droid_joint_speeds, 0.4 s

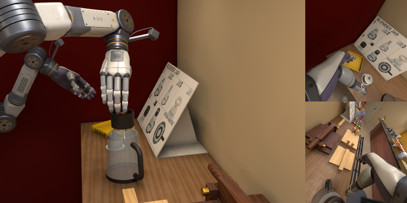R joints 119 16 -120 66 102 -115 143, 604 -212 276, 0 0 -100, -27 -96 0, 96, tips 15 -12 123, 21 106 124, 4 106 125, -13 107 122, -28 104 102. L joints 27 27 -7 131 24 -102 103, 549 221 199, 51 -61 -60, -56 -77 30, 96, tips 15 12 123, 21 -106 124, 4 -106 125, -13 -107 122, -28 -104 102. Torso joints 623. Base. Camera 416 -1089 541, 28 92 -29, 95 -30 -2

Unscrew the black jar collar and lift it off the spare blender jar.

[0.00, -0.01, 0.00, 0.00, 0.00, 0.00, 0.01, 0.00, 0.000, 0.000, 0.000, 0.000, 0.000, 0.000, 0.000, 0.000, 0.000, 0.000, 0.000, 0.000, 0.000, 0.000, 0.000, -0.01, 0.00, 0.01, 0.00, 0.01, 0.00, 0.00, 0.00, 0.000, 0.000, 0.000, 0.000, 0.000, 0.000, 0.000, 0.000, 0.000, 0.000, 0.000, 0.000, 0.000, 0.000, 0.000, 0.000, -0.020, -0.201, 0.538]
